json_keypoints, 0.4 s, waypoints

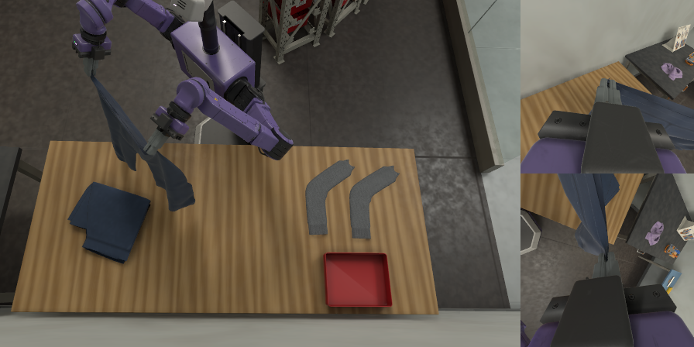R 478 -66 1336, 50 -4 -87, 86 -7 50, 5. L 502 289 1347, 92 9 -38, 10 -99 0, 3. Base. Camera 557 772 2274, -25 -22 -94, -73 68 4
{"right": {"points": [418.4, -61.9, 1440.2, 467.4, -65.3, 1330.0, 488.7, -67.0, 1342.3]}, "left": {"points": [391.2, 277.3, 1392.4, 503.0, 277.1, 1347.3, 500.7, 300.2, 1347.2]}, "base": [0.0, 0.0, 0.000]}

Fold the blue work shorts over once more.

{"right": {"points": [417.3, -62.0, 1440.8, 466.6, -65.7, 1330.8, 487.4, -67.4, 1342.8]}, "left": {"points": [390.2, 277.6, 1393.3, 501.9, 279.2, 1348.3, 499.8, 299.1, 1348.3]}, "base": [-109.1, 0.0, 0.000]}
